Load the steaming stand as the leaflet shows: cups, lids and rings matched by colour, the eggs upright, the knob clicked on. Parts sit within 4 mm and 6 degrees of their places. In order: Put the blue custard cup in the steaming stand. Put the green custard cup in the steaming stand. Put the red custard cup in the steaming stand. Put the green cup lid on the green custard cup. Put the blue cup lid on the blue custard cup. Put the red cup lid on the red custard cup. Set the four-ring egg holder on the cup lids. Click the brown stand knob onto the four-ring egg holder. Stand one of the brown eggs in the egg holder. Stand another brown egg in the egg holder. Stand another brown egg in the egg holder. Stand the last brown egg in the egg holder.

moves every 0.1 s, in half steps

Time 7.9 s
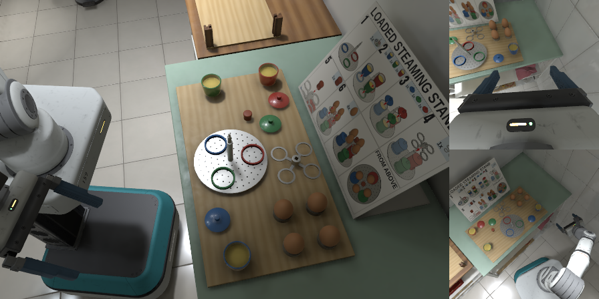C559 R440631291574566488495487401110e374535368

R500500500500500500466
R518512502503496501500
R549530506508490497500
R576544507512488497500
R588552507512488497500
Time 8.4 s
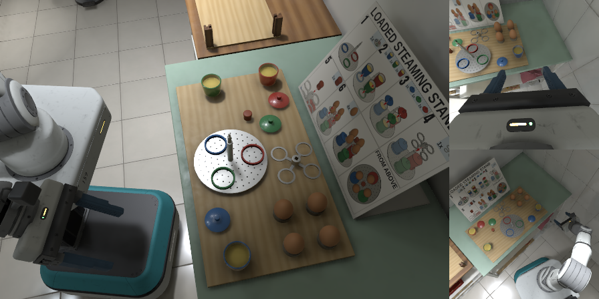C559 R451638292576565497501493400077e378535357

R592552509509490496500
R592554509507492496500
R593556506505494497500
R591556507503496498500
R590556506503498498500
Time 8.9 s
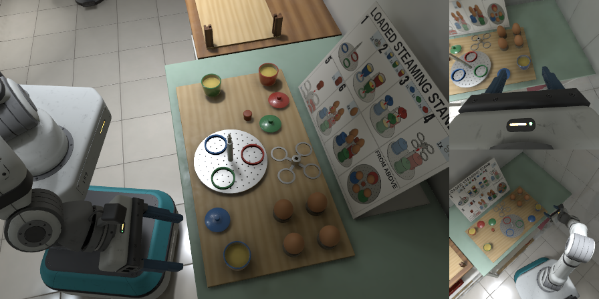C559 R475652295577564505507498400076e394538336

R590558506502498499500
R584562505
R577564505501500502500
R557558503502500503500
R534546501
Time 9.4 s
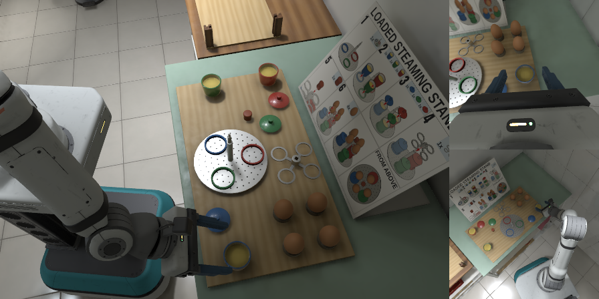C559 R494668296576565506509500400076e414548324

R516530499501500502500
hold
R500502500
hold
hold
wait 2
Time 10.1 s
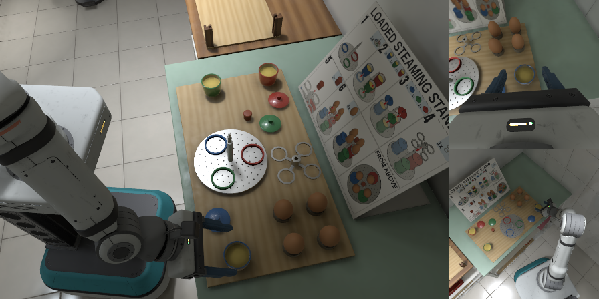C559 R495671296575565507508500400076e417550322

R508520502
R516542502501500502500
R521556503
R520552501
R516540502
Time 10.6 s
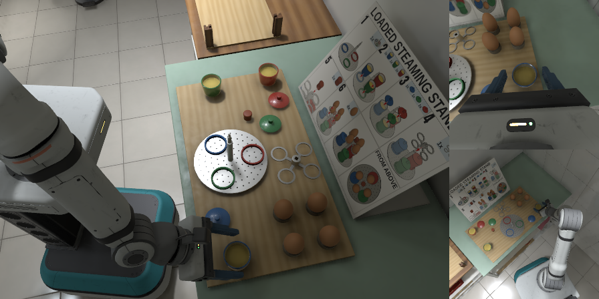C559 R498680296575566507509501400076e425557317

R510526501
R506512501
hold
hold
R499498498500500500473
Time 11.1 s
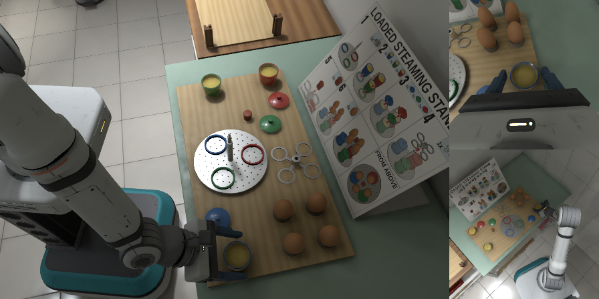C559 R500684297575566507508501400076e428560316

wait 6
R500500500500500500492
hold
hold
hold
hold
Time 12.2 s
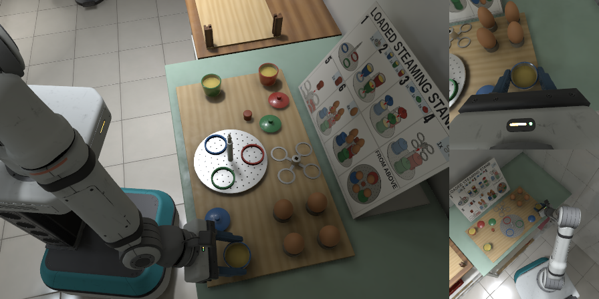C559 R500684296575566507508501400057e428559316

R498478508500498500500
R497454521500496500500
R492442553500492500500
R488444584500488500500
R485446601500484500500
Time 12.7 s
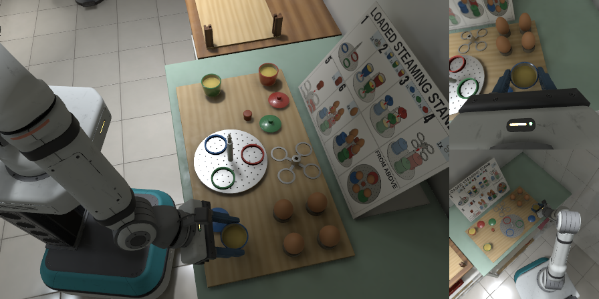C559 R498674306574566511514501401057e422551325

R484444604500482500500
R483446602500482500500
R484446604500480500500
R484446604500480500500
R484446604502480499500
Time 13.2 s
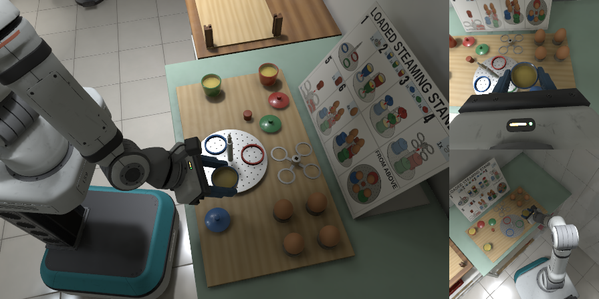C559 R494660333571566522529500404057e409541342

R484446604502480499500
R484446604502478499500
R484446604500478500500
R483450602501480502500
R485480594501480502500
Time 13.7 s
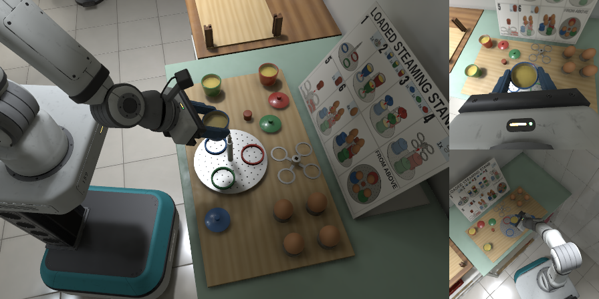C559 R489646360566567534546500411057e392536354

R487516578502480499500
R493564548502480499500
R497596521502482499500
R499610503501484502500
R500606500500486500500
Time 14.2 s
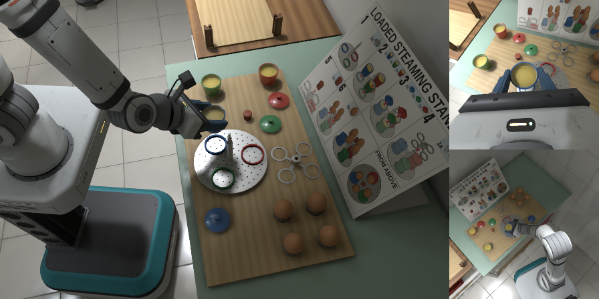C559 R487663371560566546560501420057e411541352

R498582501500490500500
R498556501500494500500
R497526499
hold
hold
